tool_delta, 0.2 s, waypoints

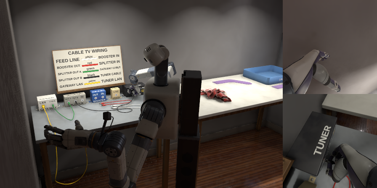R -91 818 2133, -58 78 23, 80 50 33, 1, tips 16 34 106, 19 55 108, 7 45 64, -10 43 56, -22 42 51. L -295 464 883, -63 -1 78, 77 9 63, 96, tips 15 12 123, 21 -106 124, 4 -106 125, -13 -107 122, -28 -104 102. Base. Camera 849, 0 36 93, 100 0 0

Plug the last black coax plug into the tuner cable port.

R508498504500500500499t504518490i505479485m500500499r500500501l500500500 L500500502500500500500 B500500500
